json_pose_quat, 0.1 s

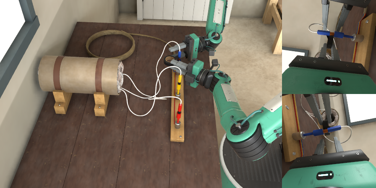R 590 -72 102, 87 50 -1, 1 0 100, 34. L 581 0 101, 87 -49 1, 1 0 -100, 16. Base. Camera 628 1022 968, 6 -70 -72, -100 -8 -1
{"right": {"position": [0.590, -0.072, 0.102], "rotation": [0.349, 0.357, 0.614, 0.612], "gripper": 0.034}, "left": {"position": [0.581, 0.000, 0.101], "rotation": [0.360, -0.352, 0.610, -0.612], "gripper": 0.016}, "base": [0.000, 0.000, 0.000]}

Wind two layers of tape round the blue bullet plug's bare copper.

{"right": {"position": [0.588, -0.064, 0.102], "rotation": [0.349, 0.357, 0.614, 0.611]}, "left": {"position": [0.587, -0.014, 0.101], "rotation": [0.361, -0.353, 0.609, -0.611], "gripper": 0.000}}
